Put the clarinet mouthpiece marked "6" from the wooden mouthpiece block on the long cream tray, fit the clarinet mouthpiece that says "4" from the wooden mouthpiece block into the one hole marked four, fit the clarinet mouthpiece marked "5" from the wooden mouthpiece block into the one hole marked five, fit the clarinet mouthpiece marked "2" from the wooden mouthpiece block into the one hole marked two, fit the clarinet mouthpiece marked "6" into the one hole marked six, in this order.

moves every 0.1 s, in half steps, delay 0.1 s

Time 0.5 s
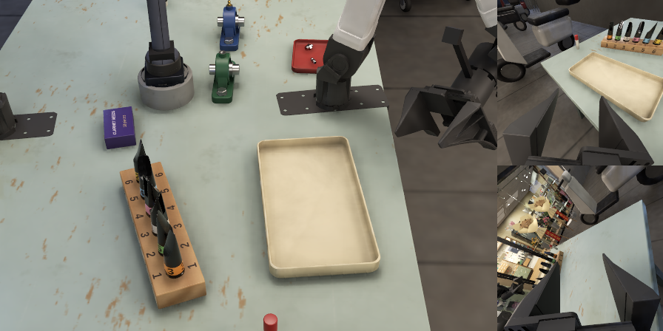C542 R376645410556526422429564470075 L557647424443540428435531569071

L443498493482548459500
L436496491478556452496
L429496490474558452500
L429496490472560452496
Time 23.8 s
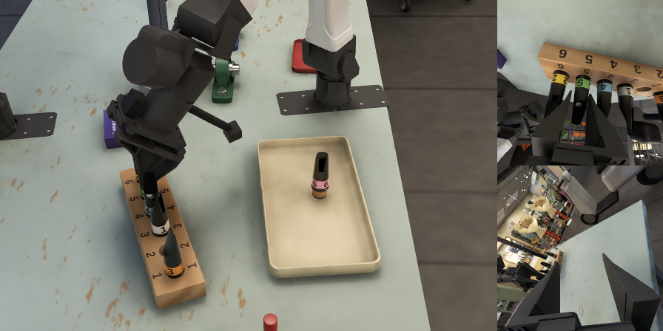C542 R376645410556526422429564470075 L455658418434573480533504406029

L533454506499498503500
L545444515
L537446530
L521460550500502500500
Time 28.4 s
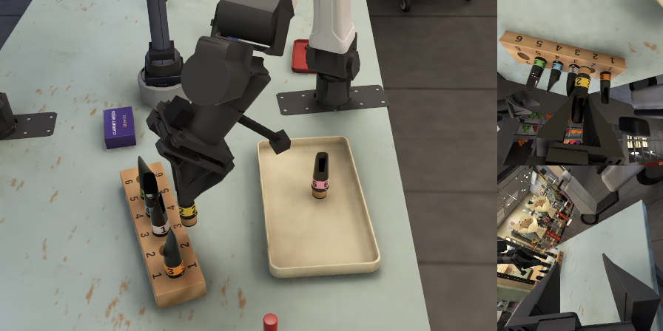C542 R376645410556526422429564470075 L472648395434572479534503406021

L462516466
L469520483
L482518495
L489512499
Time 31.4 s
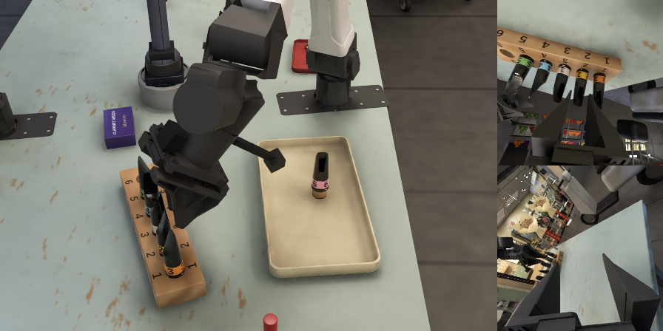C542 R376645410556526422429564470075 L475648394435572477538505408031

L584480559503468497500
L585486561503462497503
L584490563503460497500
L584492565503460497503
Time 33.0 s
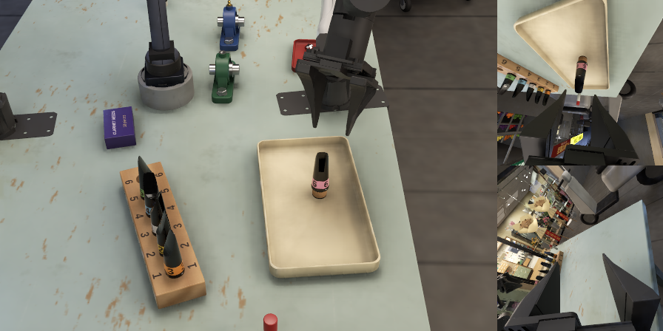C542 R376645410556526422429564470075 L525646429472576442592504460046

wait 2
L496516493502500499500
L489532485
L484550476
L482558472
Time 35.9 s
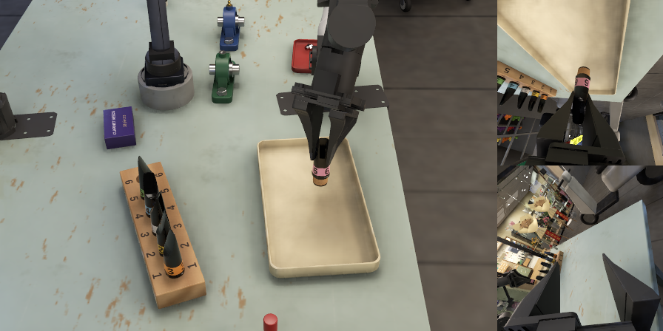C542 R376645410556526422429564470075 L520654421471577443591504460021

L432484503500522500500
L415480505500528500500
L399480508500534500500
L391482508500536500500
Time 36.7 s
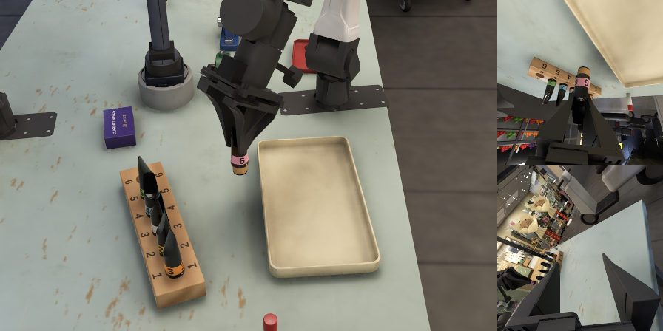C542 R376645410556526422429564470075 L484649424451578461567505426021

L388494511501538502500
L392498510501536502500
L403504511498534501500
L416508508498530501500
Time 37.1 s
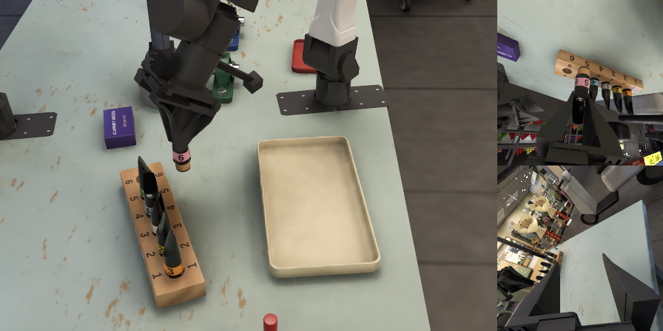C542 R376645410556526422429564470075 L465648426443577473549505413021

L441512505500522500500
L459516503500514500500
L478516503
L490512503
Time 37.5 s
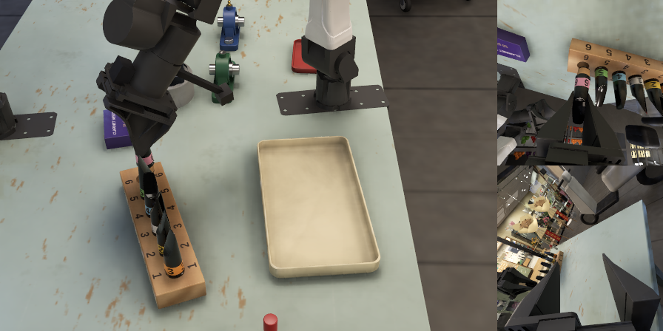C542 R376645410556526422429564470075 L453651427440578482535505406021

hold
hold
L498502501500502500500
hold
hold
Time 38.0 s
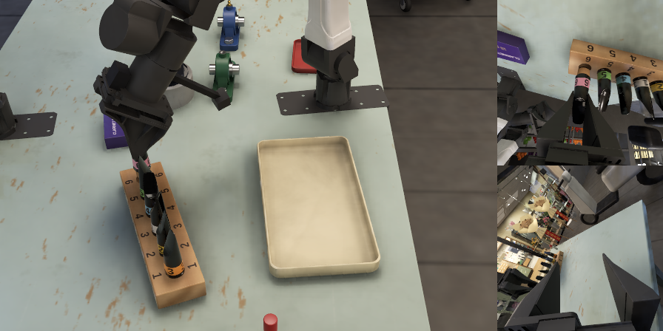C542 R376645410556526422429564470075 L452652428440578482534505406021

L497504499
L499508496
L497512499
L500514500500500500500
L500518500
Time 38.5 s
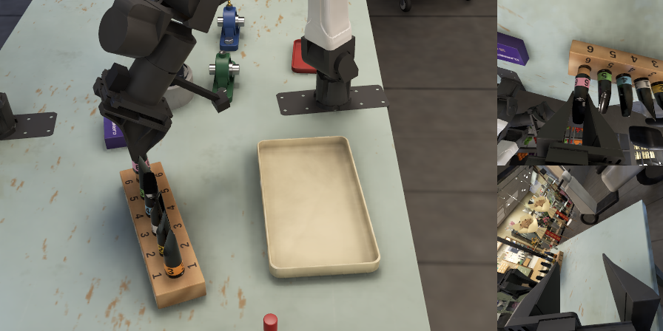C542 R376645410556526422429564470075 L452654427440578482534505406021

L499522498
L499524498
L497520499
L499512498
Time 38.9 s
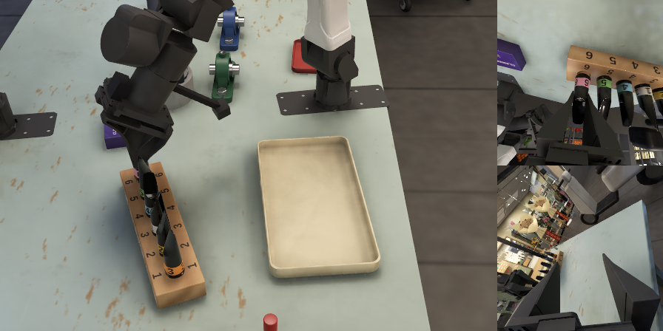C542 R376645410556526422429564470075 L452658427440578482534505406021

hold
hold
L499506498501500502510
L499506498501500502508
hold
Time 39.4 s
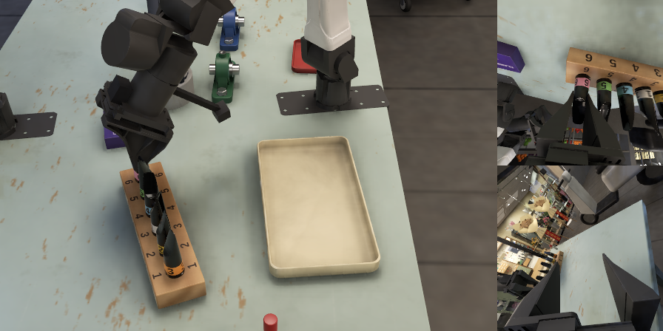C542 R376645410556526422429564470075 L452658427439577482534505406031

hold
L503494501
L508478506498502501500
L518458511
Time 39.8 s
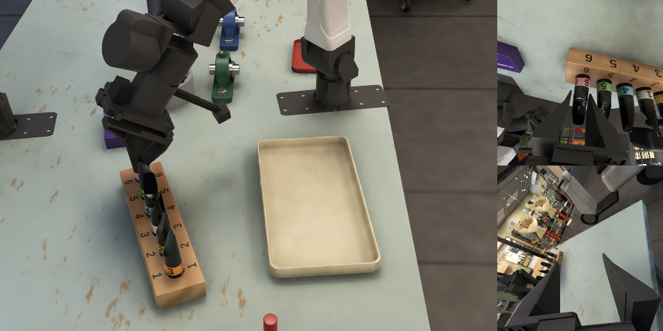C542 R376645410556526422429564470075 L452658427440578482534505406029

L533438510
L542424513499500503512
L546416512
L540418512498500501518
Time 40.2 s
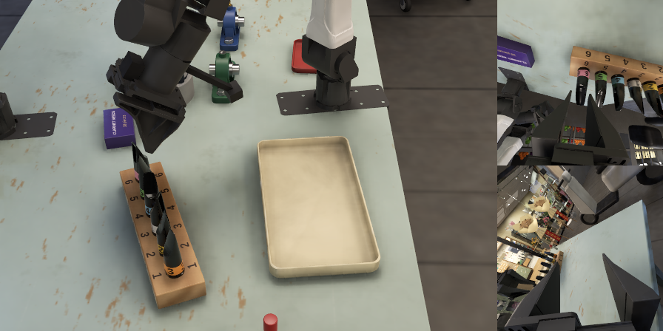C542 R376645410556526422429564470075 L459646430439577482533504406041

L531428511
L524444509500502500506
L516458505
L509472503
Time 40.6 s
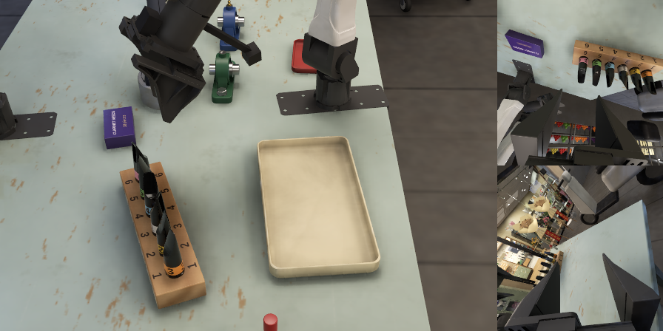C542 R376645410556526422429564470075 L465633432439578482533504406060

hold
hold
hold
hold
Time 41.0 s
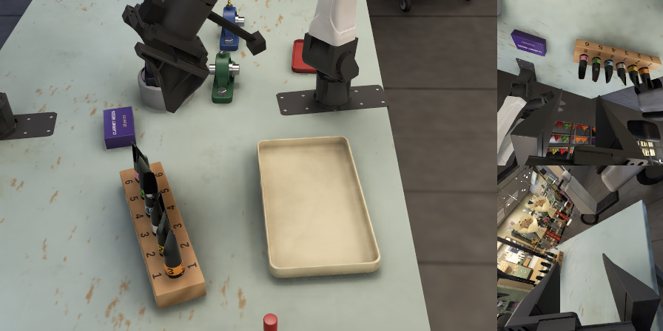C542 R376645410556526422429564470075 L466631432439578482533504406060

hold
hold
hold
hold
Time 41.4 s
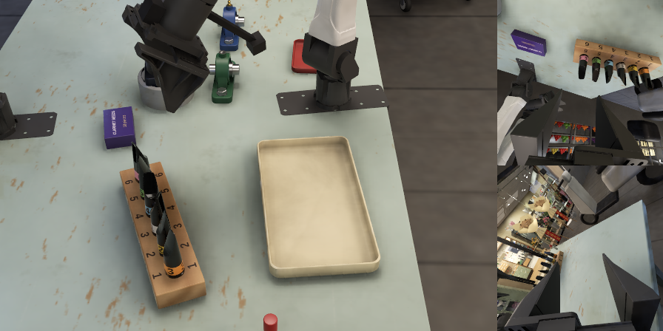C542 R376645410556526422429564470075 L466631432439578482533504406060

hold
hold
hold
hold
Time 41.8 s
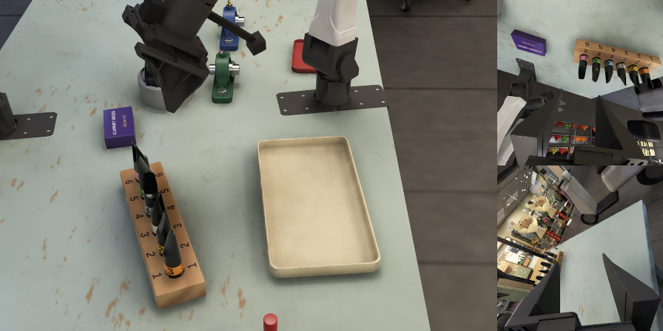C542 R376645410556526422429564470075 L466631432439578482533504406060

done
